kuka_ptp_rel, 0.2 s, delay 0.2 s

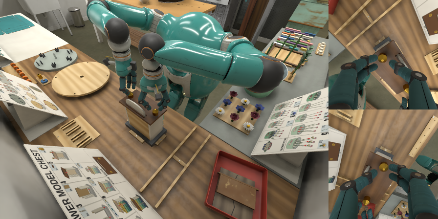R joints 117 40 -77 89 -71 93 45, 453 -10 234, 1 0 -100, -88 -48 -1, 25, tips 0 -22 146, 12 20 147, -12 20 147. L joints 109 60 -72 101 -73 96 28, 452 138 233, 0 0 -100, 79 -62 0, 25, tips 0 22 146, 12 -20 146, -12 -20 146. Torso joints 468. Base. Camera 728 418 668, -50 -42 -76, -66 75 1

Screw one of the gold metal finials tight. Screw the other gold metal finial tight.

R: PTP_REL {A1 -1.63, A2 -0.56, A3 2.40, A4 0.13, A5 -1.52, A6 1.58, A7 -25.10}
R: GRIP(24.6)
L: PTP_REL {A1 1.81, A2 0.44, A3 -2.68, A4 0.30, A5 0.99, A6 -1.57, A7 25.37}
L: GRIP(25.3)
